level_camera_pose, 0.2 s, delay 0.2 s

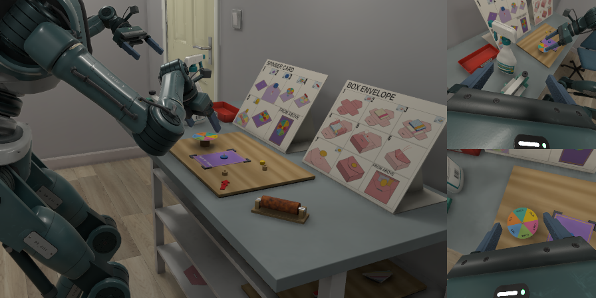R -55 379 1286, 34 81 47, 82 -1 -57, 87. L -255 215 1592, 72 54 -44, -54 3 -84, 110. Base. Camera 456, 0 33 94, 100 -1 0
R486595572534581547582499443087 L436554648572554456446503416110 B500500500

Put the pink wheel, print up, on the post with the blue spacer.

R487596572534581547582499443087
